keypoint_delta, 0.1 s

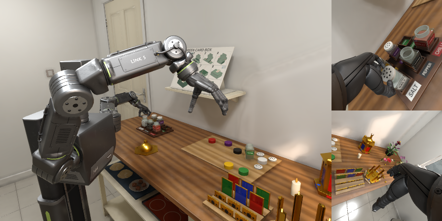R 114 192 624, 0 100 0, 97 0 -23, 81, tips 13 -10 103, 18 89 104, 3 90 105, -11 90 102, -24 88 86. L -193 534 1633, 0 100 0, -95 0 -32, 22, tips 13 -15 90, 14 -63 91, 5 -37 56, -9 -34 50, -18 -34 45. Base. Camera 1491, -1 29 96, 100 5 0

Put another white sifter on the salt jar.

R500500500 L498503503513499506485499496t500498500i501504499m500500500r500500500l500500500 B500500500
